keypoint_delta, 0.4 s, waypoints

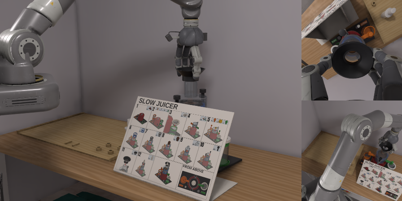R 153 242 1539, 0 100 0, -24 0 97, 94, tips 0 -62 175, 30 46 177, 0 55 177, -30 46 177. Base. Camera 595, 0 22 97, 100 2 0

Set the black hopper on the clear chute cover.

R501509500496500514503500486t500522500i500492500m500480499r500491500 B500500500
